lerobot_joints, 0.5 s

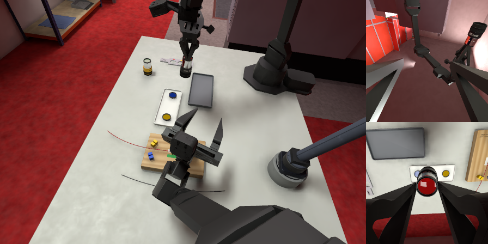R joints 43 14 73 0 91 34, 377 -172 216, 2 2 -100, -16 99 2, 30. L joints 47 30 117 128 87 -153, 270 12 170, -20 -94 29, 98 -21 0, 66. Camera 270 367 552, 11 -64 -76, -96 -27 9
{"right_j1.pos": 43.3, "right_j2.pos": 13.8, "right_j3.pos": 73.4, "right_j4.pos": 0.0, "right_j5.pos": 91.1, "right_j6.pos": 33.9, "right_grip.pos": 46, "left_j1.pos": 46.9, "left_j2.pos": 29.5, "left_j3.pos": 116.6, "left_j4.pos": 128.3, "left_j5.pos": 86.5, "left_j6.pos": -152.5, "left_grip.pos": 100}

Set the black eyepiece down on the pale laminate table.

{"right_j1.pos": 34.0, "right_j2.pos": 19.0, "right_j3.pos": 70.5, "right_j4.pos": -0.5, "right_j5.pos": 89.4, "right_j6.pos": 30.3, "right_grip.pos": 40, "left_j1.pos": 46.9, "left_j2.pos": 29.5, "left_j3.pos": 116.6, "left_j4.pos": 128.3, "left_j5.pos": 86.5, "left_j6.pos": -152.5, "left_grip.pos": 100}
